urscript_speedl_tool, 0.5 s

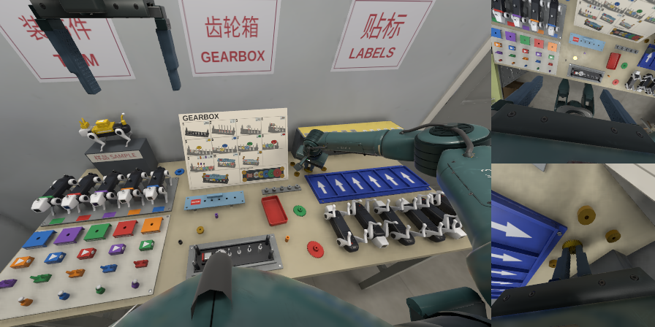R 288 508 541, 24 91 33, -81 0 59, 12. L -169 74 266, 0 100 0, 99 0 14, 110. Base. Head -8 42. Camera 536, 0 67 74, 100 0 0

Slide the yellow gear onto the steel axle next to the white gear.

speedl(in_tool([0.123, 0.021, -0.153, -0.43, 0.00, -0.98]), a=5) # right
rq_move(255) # right
speedl(in_tool([0.000, 0.000, 0.000, 0.00, 0.00, 0.00]), a=5) # left
rq_move(0) # left
set_base([0.000, 0.000, 0.000])
set_head([0.00, 0.00])
